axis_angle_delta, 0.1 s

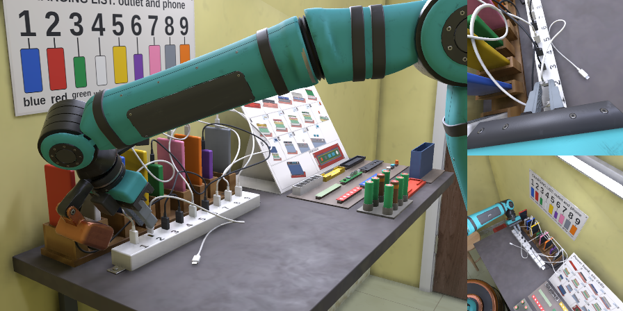R 666 292 66, 11 -61 -79, -98 -19 0, 15. Base. Camera -55 753 384, 71 -67 -23, -69 -73 -1

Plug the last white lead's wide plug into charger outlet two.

position: 0.0 0.0 -0.5; gripper: 0.0
base: 0.0 0.0 0.0
